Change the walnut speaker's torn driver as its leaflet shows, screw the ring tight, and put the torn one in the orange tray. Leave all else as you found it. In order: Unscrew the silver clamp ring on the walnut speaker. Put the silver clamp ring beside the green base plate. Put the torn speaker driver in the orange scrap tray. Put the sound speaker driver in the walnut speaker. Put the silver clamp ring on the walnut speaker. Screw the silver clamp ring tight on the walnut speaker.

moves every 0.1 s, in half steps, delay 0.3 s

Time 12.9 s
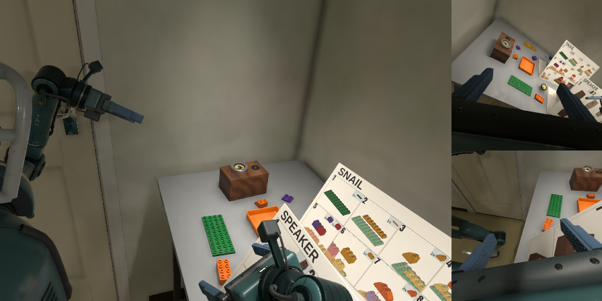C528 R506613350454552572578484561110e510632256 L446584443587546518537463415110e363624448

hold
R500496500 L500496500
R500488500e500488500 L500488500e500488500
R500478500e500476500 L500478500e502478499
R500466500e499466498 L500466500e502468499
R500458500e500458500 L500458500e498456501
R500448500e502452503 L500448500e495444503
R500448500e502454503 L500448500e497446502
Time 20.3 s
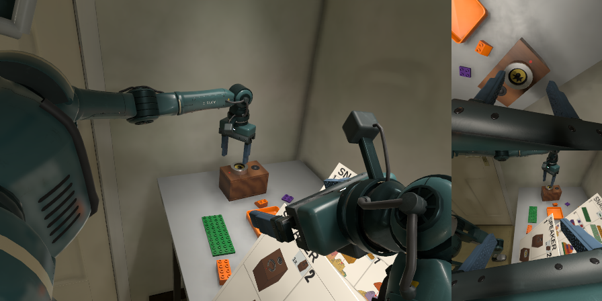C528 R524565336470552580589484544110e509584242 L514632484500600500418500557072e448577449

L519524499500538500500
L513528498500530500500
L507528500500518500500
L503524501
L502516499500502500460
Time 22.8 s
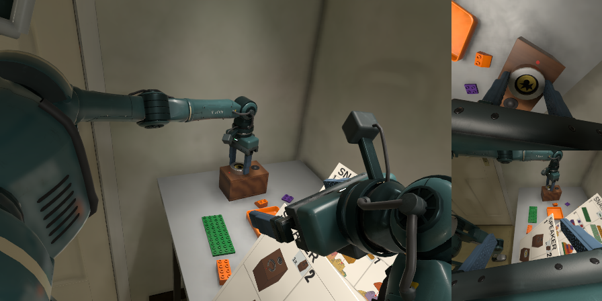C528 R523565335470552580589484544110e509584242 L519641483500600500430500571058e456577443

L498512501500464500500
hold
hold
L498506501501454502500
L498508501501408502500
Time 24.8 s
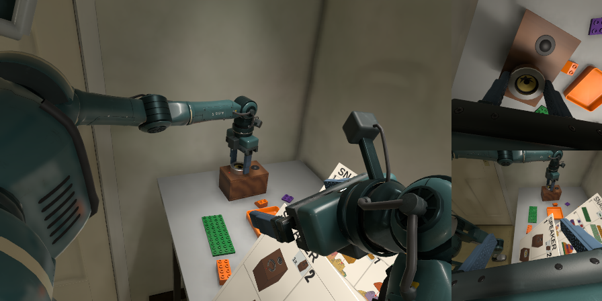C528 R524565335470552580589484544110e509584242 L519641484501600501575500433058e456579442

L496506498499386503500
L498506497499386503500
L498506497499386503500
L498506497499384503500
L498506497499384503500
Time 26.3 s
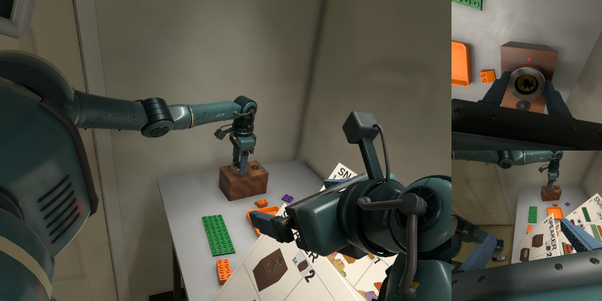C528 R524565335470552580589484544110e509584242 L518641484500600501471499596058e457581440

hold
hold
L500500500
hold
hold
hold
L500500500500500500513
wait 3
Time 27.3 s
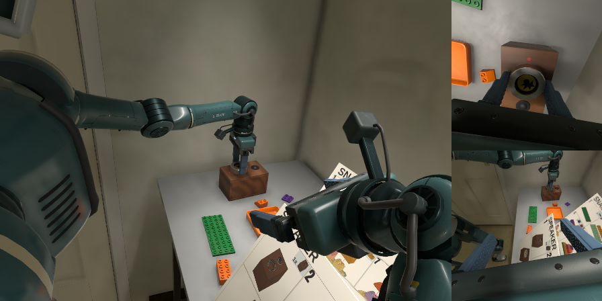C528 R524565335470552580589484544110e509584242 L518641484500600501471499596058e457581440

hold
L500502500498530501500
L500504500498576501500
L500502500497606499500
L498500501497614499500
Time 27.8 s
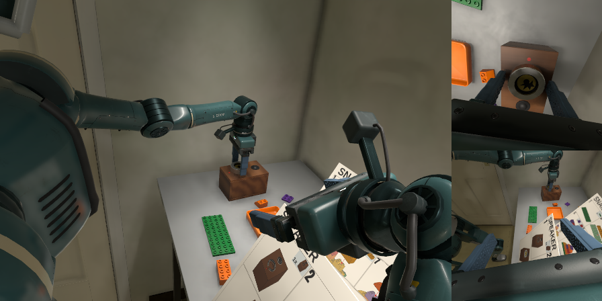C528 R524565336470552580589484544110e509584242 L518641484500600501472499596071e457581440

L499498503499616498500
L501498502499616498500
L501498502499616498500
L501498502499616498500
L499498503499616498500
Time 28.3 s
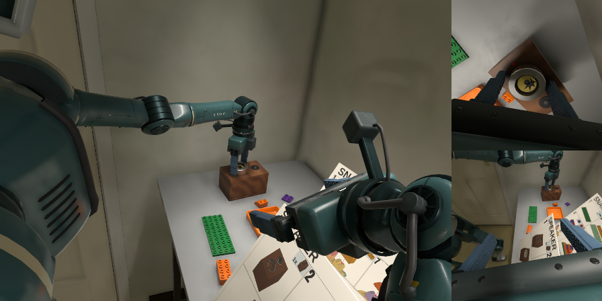C528 R524565336470552580589484544110e509584242 L518641484500600500564500577071e457579441

L500498500499616498500
L500500500499616498500
L500502500498616501500
L500500500498616501500
L502500499499616498500
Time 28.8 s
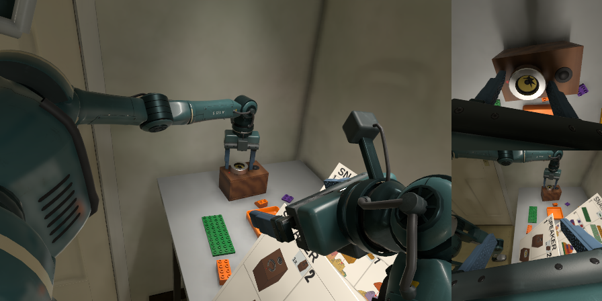C528 R524565336470552580589484544110e509584242 L519640484500600500598500482071e457578442

L500500500499616498500
L498500501497616499500e499502498
L501498502497616499500
L500500500497616499500
L500500500499616498500
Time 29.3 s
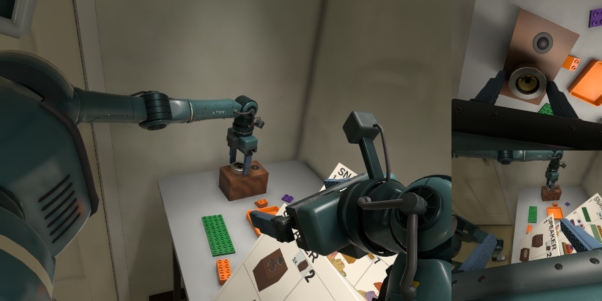C528 R524565336470552580589484544110e509584242 L518641484499600500532501405071e457578442

L498500501499616498500
L500500500499616498500
L500500500497616499500
L500500500497616499500
L502498499499616498500
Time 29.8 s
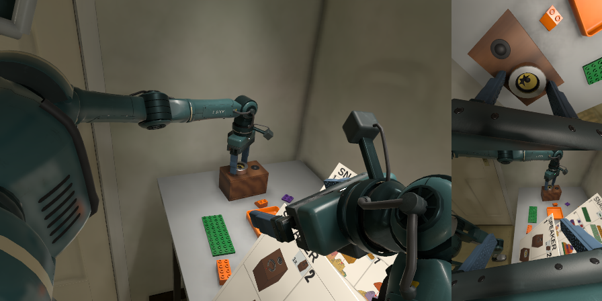C528 R524565336470552580589484544110e509584242 L518641484499600500433500425071e456577443

L500500500499586498500
L498502501498540501500
L500500500
hold
L500500500502500499460
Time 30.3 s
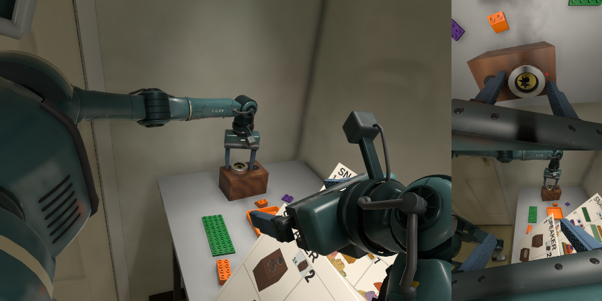C528 R524565336470552580589484544110e509584242 L518641484500600500400500507071e457576443

L500500500500500500460
L500500500500500500460
L500500500500500500460
L500500500500500500490
L500500500500470500490
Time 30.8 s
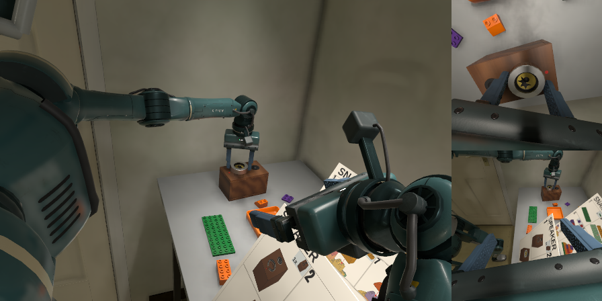C528 R524565336470552580589484544110e509584242 L519641484499600500400499508058e457576443

L500500500501424502490
L500502500501392502500
L500502500501384502500
L500504500501382502500e500508493
L500504500501382502500
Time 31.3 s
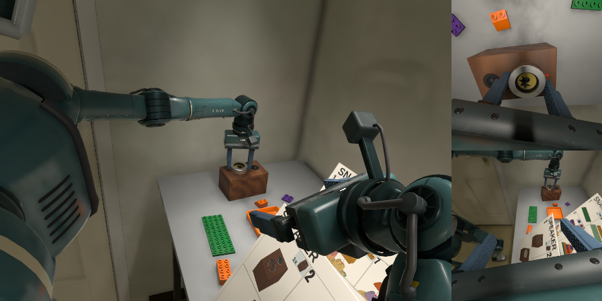C528 R524565335470552580589484544110e509584242 L518641484500600500404500473058e457576443

L500504500501382502500
L500504500501384502500
L501504502501382502500
L501504502504382502500
L501504502504382502500
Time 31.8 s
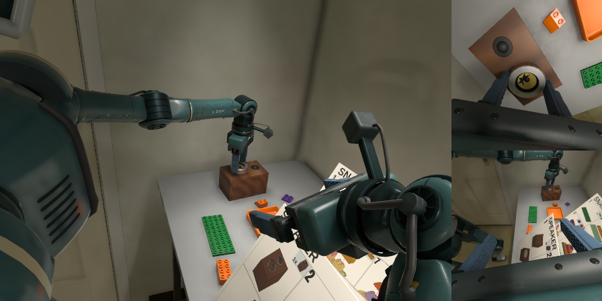C528 R523565335470552580589484544110e509584242 L518640484500600499478499403058e457577442

L501506502504382502500
L499506503504382502500
L499506503503382505500
L499506503503382505500
L498506501503382505500e506508491
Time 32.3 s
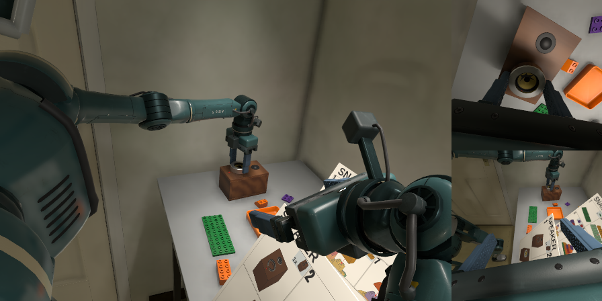C528 R523565335470552580589484544110e509584242 L518640484501600499575499434058e456578442

L497506499502384503500
L496506501501384504500
L496506501501382504500
L494506499501382504500
L494506499501382504500
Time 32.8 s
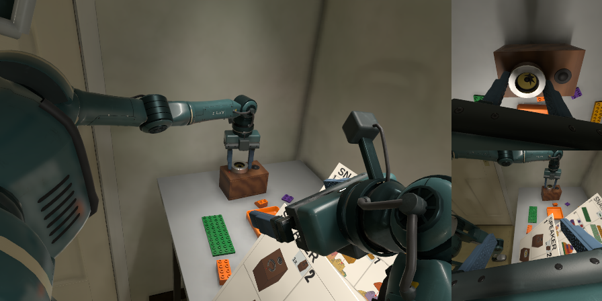C528 R524565335470552580589484544110e509584242 L519640484501600500594499534058e457579441

L493506497498382504500
L493506497498382504500
L493506497499382503500
L495506496499410503500
L495506496499458503500
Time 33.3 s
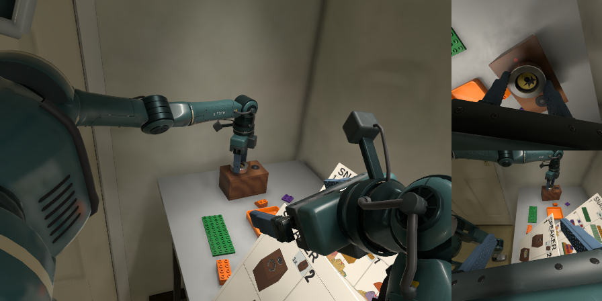C528 R524565335470552580589484544110e509584242 L519640485501600501515499599058e458579441

hold
hold
L500500500500500500500
hold
hold
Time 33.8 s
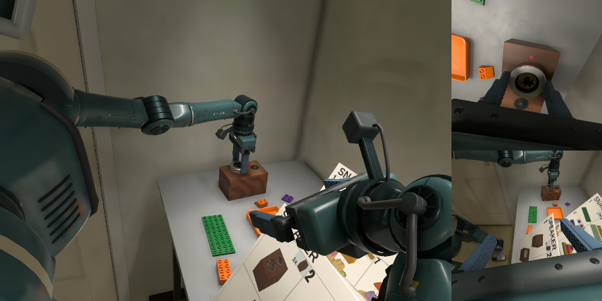C528 R524565336470552580589484544110e509584242 L519640484501600501465500594058e457580441

hold
L500500500500500500513
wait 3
L500500500500506500500
L499502498498544501500
L497504499498588501500
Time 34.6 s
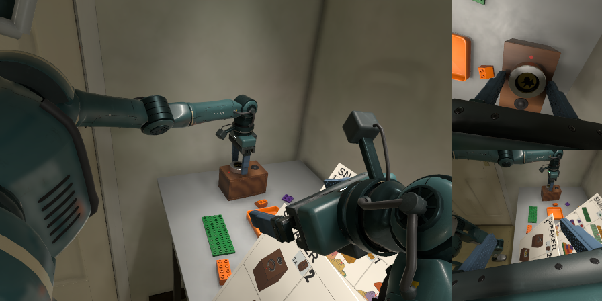C528 R524565336470552580589484544110e509584242 L519640484501600501465500593071e457580441

L497502499499612498500
L498498501499616498500
L500498500500618500500
L502498499499618498500
L500498500499618498500
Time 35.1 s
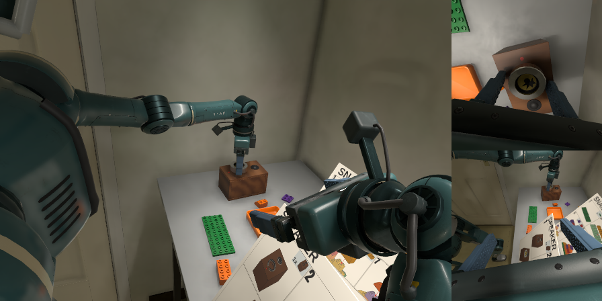C528 R524565336470552580589484544110e509584242 L518640484500600500527500596071e457579441

L499498503499618498500
L501498502500618500500
L500498500500618500500
L500500500499618498500
L498500501499618498500
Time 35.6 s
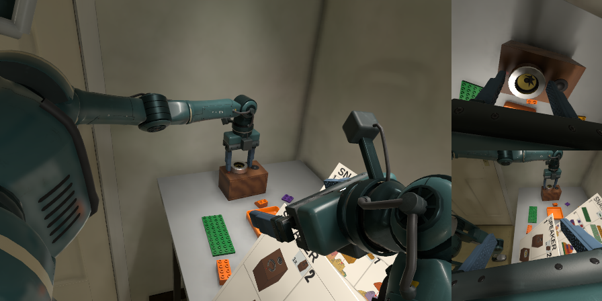C528 R524565336470552580589484544110e509584242 L518640484500600500598500522071e456578442

L500500500500616500500
L502500499500618500500
L500500500499618498500
L500500500499618498500e503504501
L498500501500618500500
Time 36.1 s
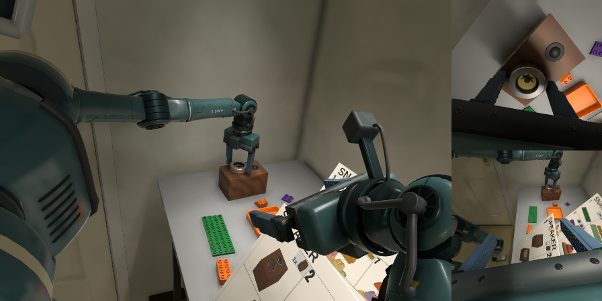C528 R524565336470552580589484544110e509584242 L518640484500600501566500425071e456577443

L502500499500618500500
L501500502500618500500
L500500500497616499500
L500500500497618499500
L500500500499618498500
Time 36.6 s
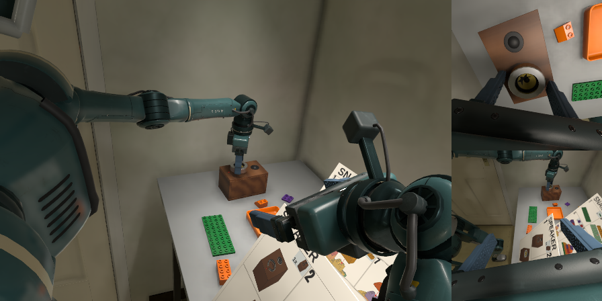C528 R524565336470552580589484544110e509584242 L519640484500600501465501406071e456577443

L500500500500618500500
L498500501500612500500
L500500500500574500500
L500500500500530500500
hold
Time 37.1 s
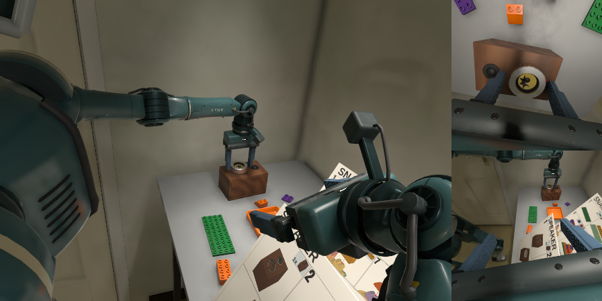C528 R524565336470552580589484544110e509584242 L518640484500600500401500486071e456576444

hold
L500500500500500500460
L500500500500500500460
L500500500500500500460
L500500500500500500460
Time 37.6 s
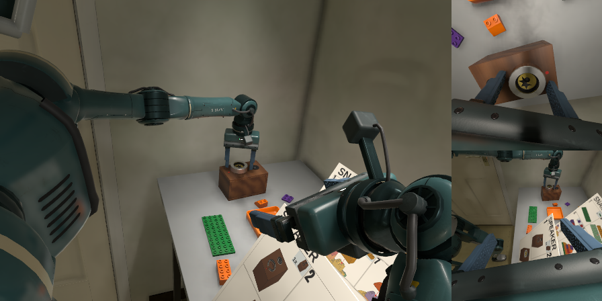C528 R524565336470552580589484544110e509584242 L518640484500600500400500509071e456576444

L500500500500494500490
L500500500500456500490
L500500500500412500490
L500502500500388500500
L500502500500384500500
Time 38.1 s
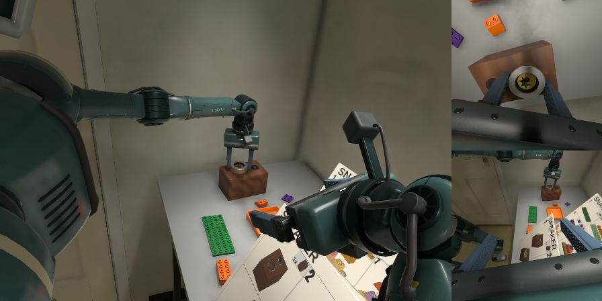C528 R524565336470552580589484544110e509584242 L518640484500600500400500504058e456576444

L500504500501384502500
L500504500501382502500e503510493
L500504500501382502500
L501504502501382502500
L501504502501382502500
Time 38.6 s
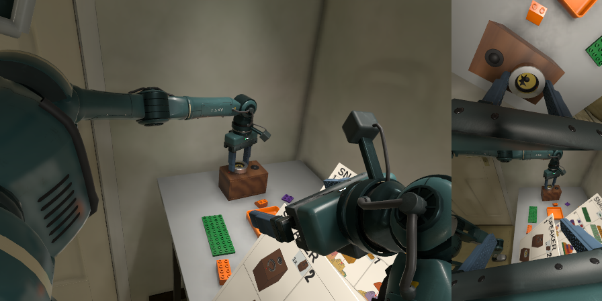C528 R523565335470552580589484544110e509584242 L518640484500600500443500418058e456577443

L501504502501382502500
L501504502501382502500
L501504502503382501500
L501504502503382501500
L501506502501382502500
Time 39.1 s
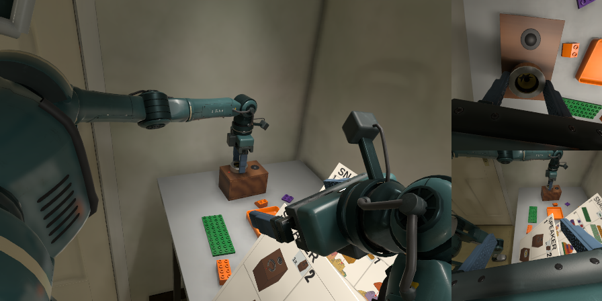C528 R523565335470552580589484544110e509584242 L518640484500600500546500411058e456577443

L500506500501382502500
L500506500502382503500
L498506501502384503500
L498506501502382503500
L498506501499382503500e506508491
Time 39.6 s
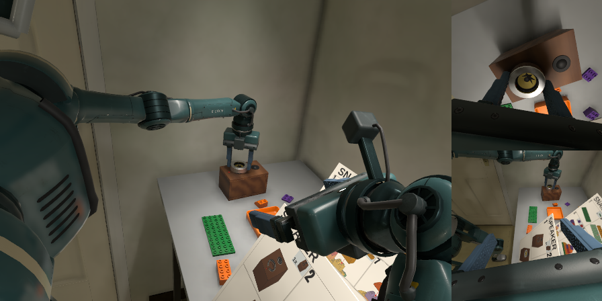C528 R523565335470552580589484544110e509584242 L519640484501600500600499498058e456578443

L497506499499382503500
L497506499499382503500
L497506499499382503500
L497506499499384503500
L497506499499388503500
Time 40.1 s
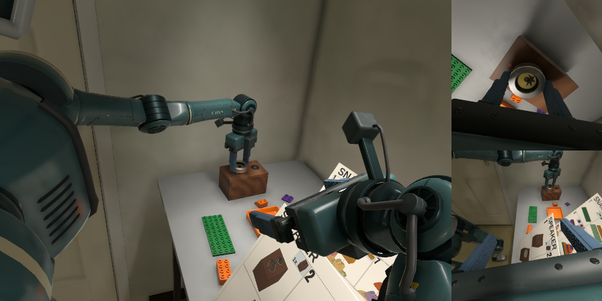C528 R524565335470552580589484544110e509584242 L519640484501600501549499587057e456580442

L497502499498424501500
L497496499
L499494498498494501500
L499496498
hold
